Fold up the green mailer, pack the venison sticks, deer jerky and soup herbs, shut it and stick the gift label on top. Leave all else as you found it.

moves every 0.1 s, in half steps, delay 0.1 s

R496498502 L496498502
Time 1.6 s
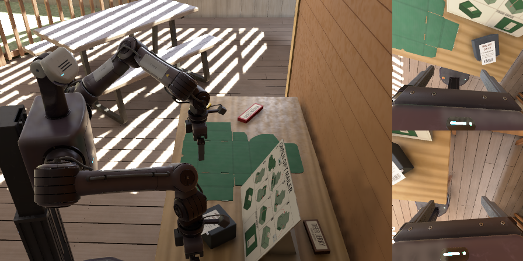C534 R491733427500600500514500401110e419644411 L498719537500600500514500401110e439642586

R496494502 L496494502
R497482503e507484504 L497484503e502488494
R499468502e507468504 L497470503e504472495
R499456502e507458504 L496456502e502462494
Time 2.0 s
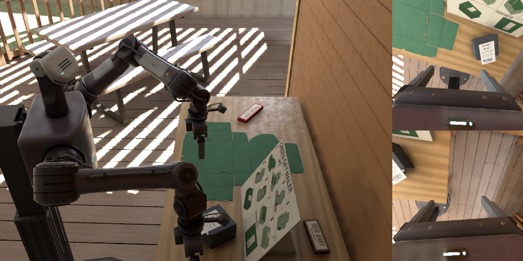C534 R491730427500600500514500401110e419643411 L498716537500600500514500401110e439641585

R496446502e505456504 L496448502e501458490
R496446502e503454505 L496448502e501458490
R496454502e506458505 L496456502e502462494
R496460502e507460504 L499460502e502464494
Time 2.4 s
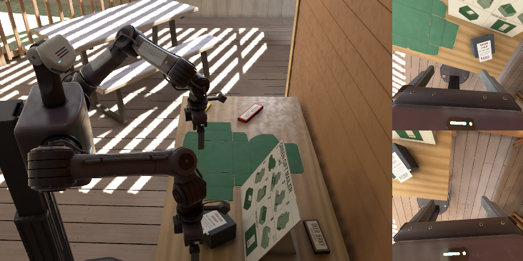C534 R491720427500600500514500401110e419633412 L497705537500600500514500401110e438631585

R499462502e509462502 L499462502e502464494
R499460502e509460502 L496460502e502464494
R496458502e506460502 L496460502e504464495
R496458502e506460502 L496460502e502462494
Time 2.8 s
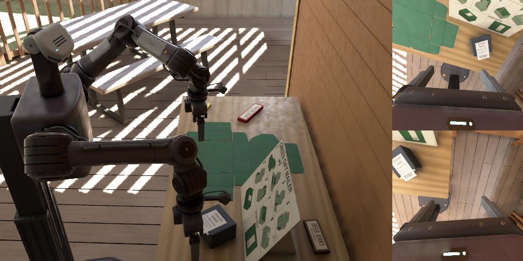C534 R492711427500600500514500401110e419624412 L498697537500600500514500401110e439623585

R496460502e509462502 L497462503e502464494
R497468503e510464501 L497470503e505468497
R497484503e510476501 L496484502e507480498
hold
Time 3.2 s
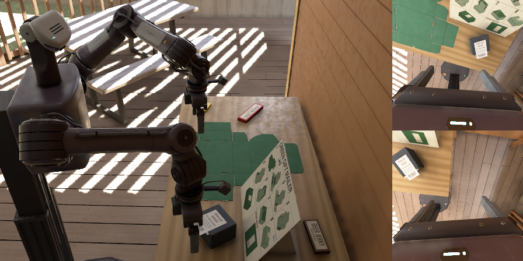C534 R491704427500600500514500401110e419616412 L498689537500600500514500401110e439614585

L497500503
R497496500
hold
hold
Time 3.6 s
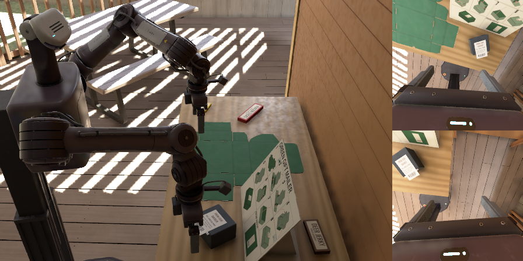C534 R492704427500600500514500401110e419615411 L498690537500600500514500401110e439613586

B501503499
B503510497
B506518495
B509527493
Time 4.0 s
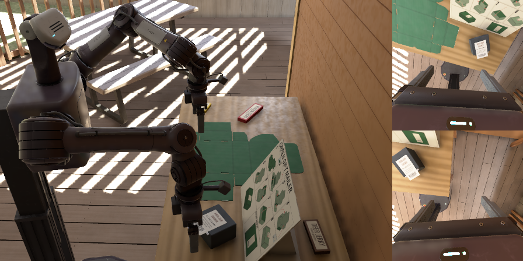C534 R491704428500600501513501401110e419615413 L498689538500600501513501401110e440613587

B512536491
B514543489
B516549487
B518554486
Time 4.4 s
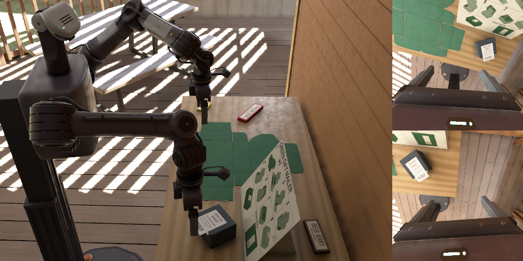C534 R492704443500600500510500401110e419615427 L502690553500600500510500401110e444613601

B520558484
B521561483
B522563483
B522565483
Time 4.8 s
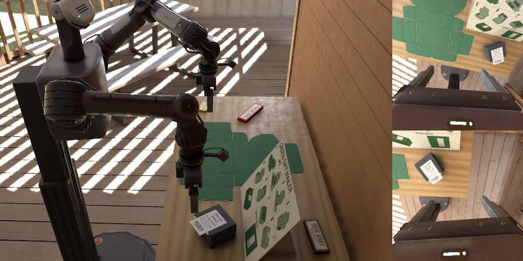C534 R493704463500600500505500400110e420615451 L509689573500600500505500400110e453613623

B522564483
B521563483
B520560484
B519556485
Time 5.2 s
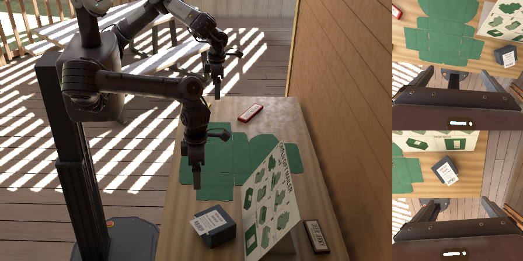C534 R496704487500600500500500400110e422615478 L517690596500600500500500400110e465613648

B517551487
B515545488
B513538490
B510530492
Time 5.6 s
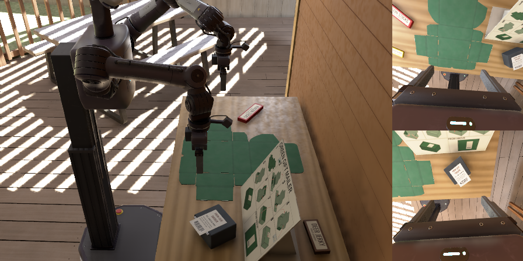C534 R499704504500600500496500400110e425615500 L525689612500600500496500400110e474613668

B507522494
B505514496
hold
hold
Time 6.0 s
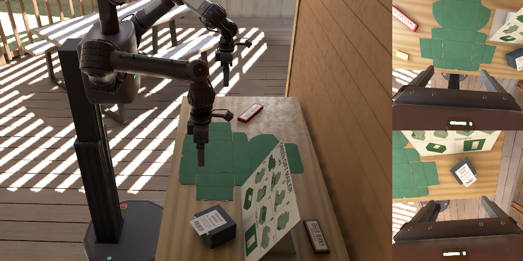C534 R500704511500600500495500400110e426615509 L528689619500600500495500400110e479613677

hold
hold
hold
hold
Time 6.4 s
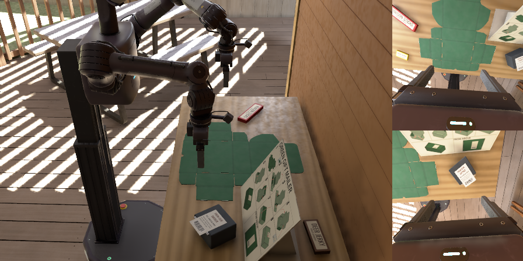C534 R500704510500600500495500400110e426615509 L527689617500600500495500400110e479613676

hold
hold
hold
hold
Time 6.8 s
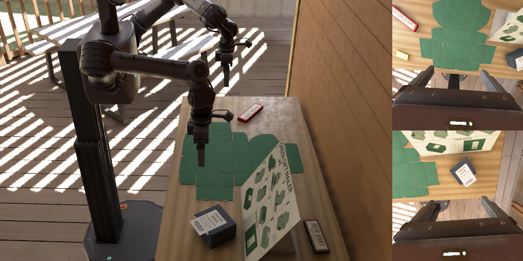C534 R500704511500600500495500400110e427615509 L528689618500600500495500400110e479613677

L508536528500500500460e510512516
L519574552500500500460e522528536
L524590565500500500460e526538540
L524588565e524540536
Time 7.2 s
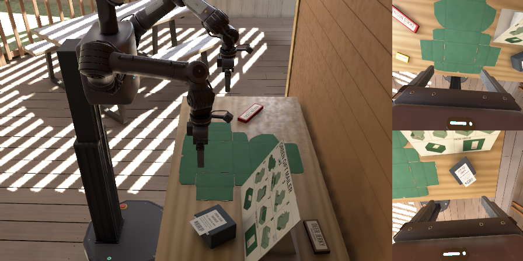C534 R500704510500600500495500400110e426615509 L530700625500600500495500400110e482616681

L522586561498500499460e523542535
L521586556498500499460e524550533
L521586556500502500460e527562533
L521586559500502500460e525566532
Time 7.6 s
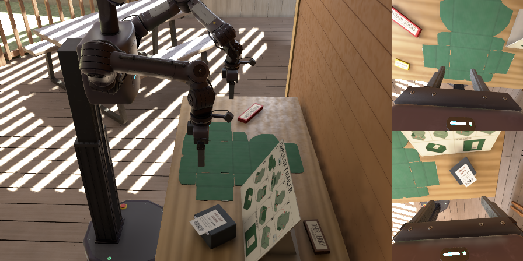C534 R500704511500600500495500400110e426615509 L536720638500600500494500400053e487625690

L522586561500500500460e520568532
L524586562500500497469e517568527
L522586561e513562519
L521586559e511566515
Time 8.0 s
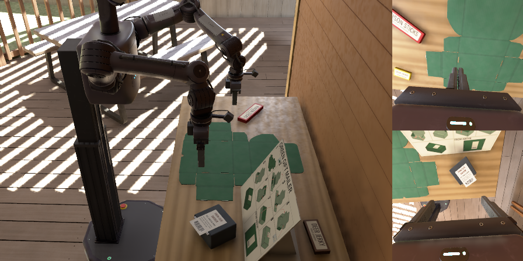C534 R500704511500600500495500400110e426615509 L542739650500600500493500400000e491640698

L521586559500500500500e508564512
L521586559
L524584559
L522578555e507564498
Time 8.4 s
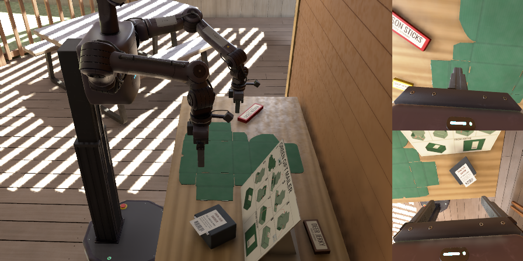C534 R500704511500600500495500400110e426615509 L547759663499600500493500400000e492653701

L511548533
L500516513
hold
L497496500
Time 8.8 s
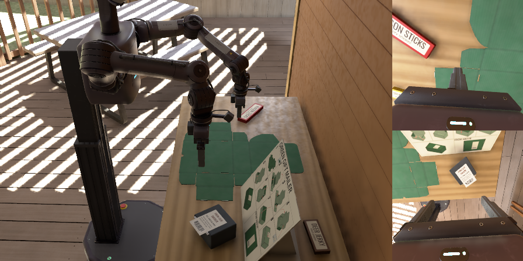C534 R500704511500600500495500400110e426615509 L549768669500600500493500400000e493661702

hold
hold
R499498502
R495500496501504498500
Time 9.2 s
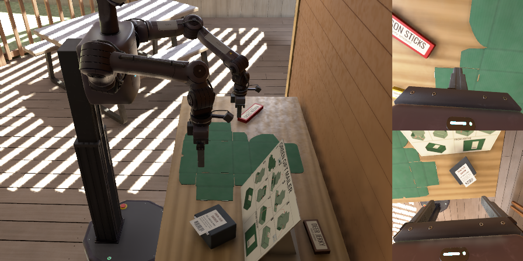C534 R500704510500600500495500400110e426615509 L549767669500600500493500400000e493661702

R492504488503508497500
R491508479502512494500
R489510473504516493500
R487518468506518492500
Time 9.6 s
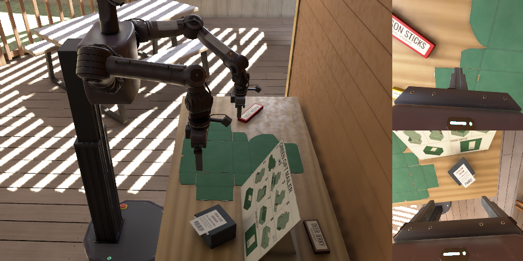C534 R499705507503600502488502401110e424617507 L549767669500600500493500400000e493661702

R486524467506522492500
R485532469509524492500
R486542473511526493500
R487554478512526495500
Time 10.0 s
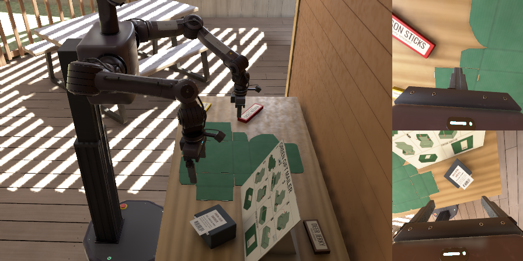C534 R497712499509599508471510405110e417626502 L549767669500600500493500400000e493661702

R489562488514526493500e483570473
R493572502515524494500e486584473
R500580518517522496500e495590478
R507588535518520497500e506594484
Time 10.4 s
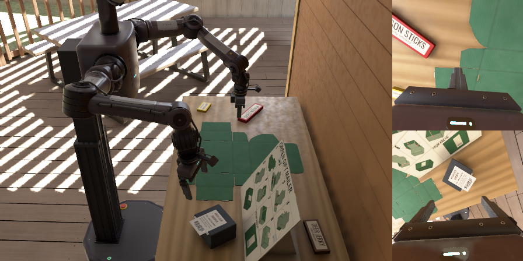C534 R496727497516597517454522414110e412640496 L549767669500600500493500400000e493661702

R518590557518518500500e519602487
R527588577517512501500e531604494
R537584596516506503500e543604505
R545576611514502502500e558596512
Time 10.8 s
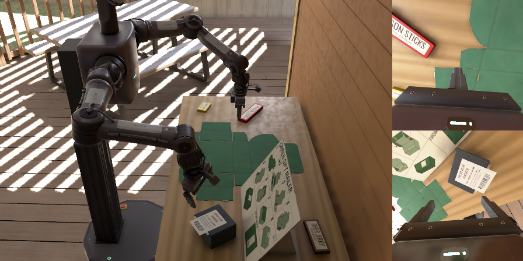C534 R501747511518594529445534424110e415660494 L549767669500600500493500400000e493661702

R552564625512498502500e571584521
R554554634506494502500e582574530
R556542641503490500500e593562539
R555528643498486499500e598548545
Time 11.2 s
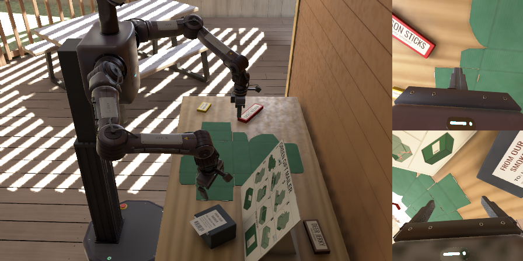C534 R513762539515592536446538425110e430679498 L549767669500600500493500400000e493661702

R552516640494482498500e602530552
R549506635491480495500e602518559
R545498624485480493500e596504563
R538492613482480490500e592492564
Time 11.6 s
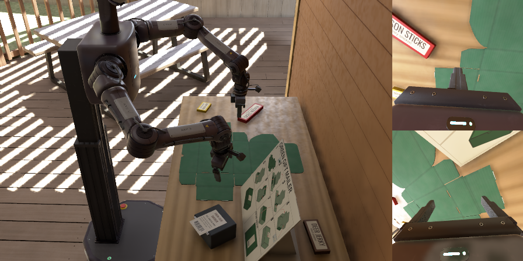C534 R525765569512594533458535416110e451686508 L550767669500600500493500400000e493661702

R536486601479480488500e585480566
R533480588478480486500e578472568
R532478574477482484500e568466565
R531476560477484484500e558462562
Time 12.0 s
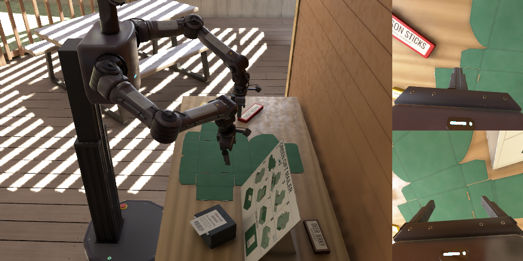C534 R534762590516597520474524406110e469682522 L550768669500600500493500400000e493661702

R530474549479486482500e549464560
R527474539479488482500e540464555
R524476531482490485500e534464552
R523474525483490486500e527470546
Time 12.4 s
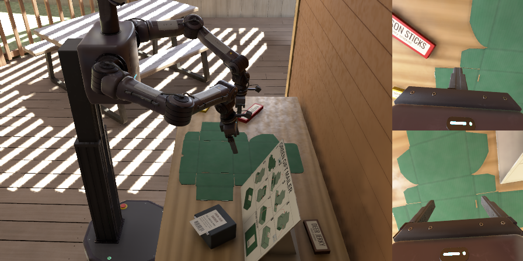C534 R540757600528596506487510401110e480674535 L550767669500600500493500400000e493661702

R519478518486492486500e521476541
R514482512489494488500e514482530
R509486508492496494500e510486522
R505492504495498496500
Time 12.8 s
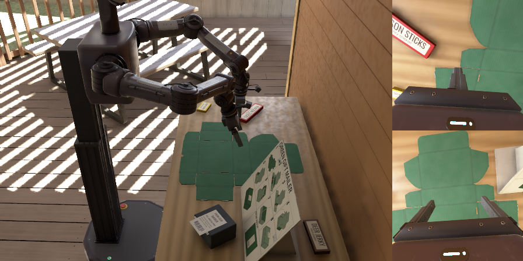C534 R545753604536593498493501400110e484668542 L549768669500600500493500400000e493661702

R500496500
hold
hold
hold
hold
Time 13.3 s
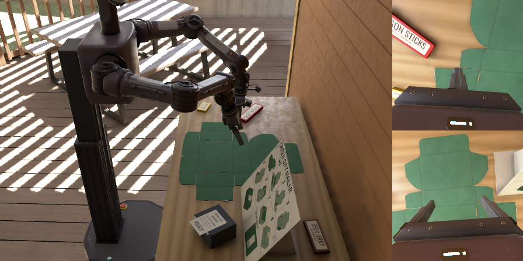C534 R545753604537593497493500400110e485666544 L549768669500600500493500400000e492661702

hold
R496498499
hold
R496498499
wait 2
R497540500500500500470 L497524500
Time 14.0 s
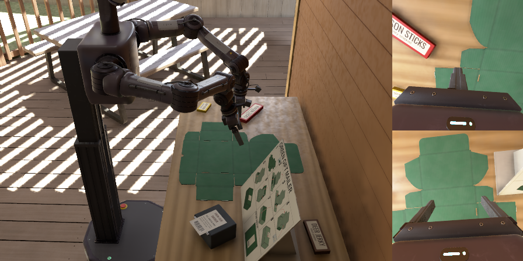C534 R545752604537593497493500400110e485666544 L549768669500600500493500400000e492661702

R497582500 L496550502
R497598500e499546520 L496562502
R498594499501500498500e498544522 L499560502
R496594499e495550525 L497558503
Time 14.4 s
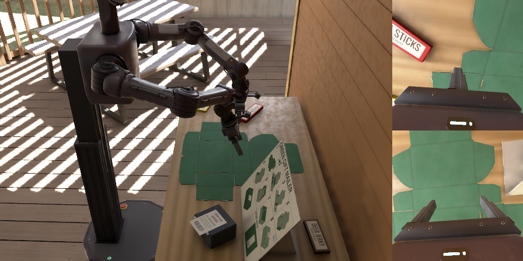C534 R545769604537593497493500400097e485673546 L550778669500600500493500400000e493667699

R494592500e494550529 L496554502
R496566499 L496542499
R497540500 L497530497
R498530499 L496512492
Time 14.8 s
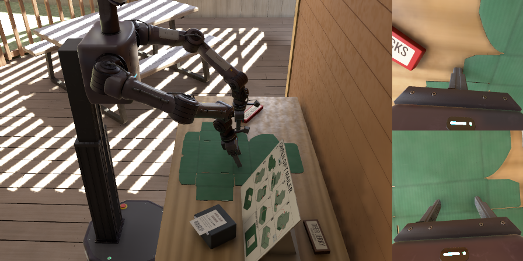C534 R545787604537593497493500400080e484683551 L549790670500600500493500400000e493675695

R497528500 L496504486e494520485
R498526499 L496504483
L497500485
L499492483499502502500
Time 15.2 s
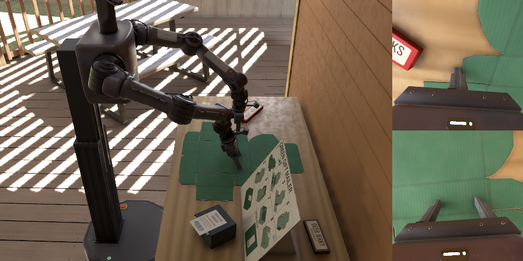C534 R545788605538592497493500400080e483685552 L549790669501600501494501400000e492678692

L497482482
L498474480
L497470479
L497468476492502501500
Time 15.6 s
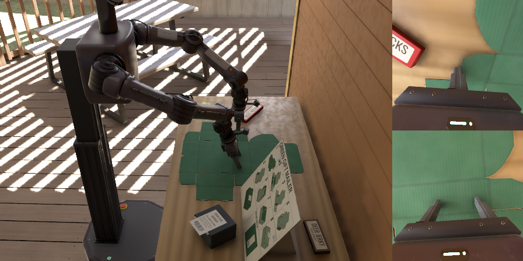C534 R545788605538592497493500400080e483685552 L549786668501600502494502400000e493676693

L496470473487502503500
L496470471479502503500
L496472465469500503500
L495476462463500503500
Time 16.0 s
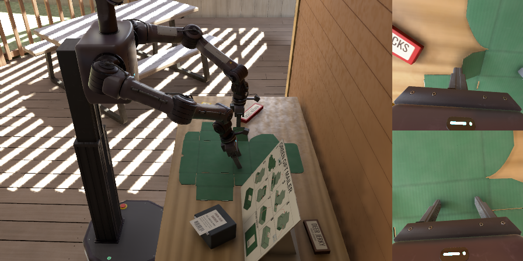C534 R545788605538592497493500400080e483685552 L549779665500600492493492401000e492672699

L497480461465502504500
L495488456473502504500
L495494454480502502500
L494498448487500503500e502502491
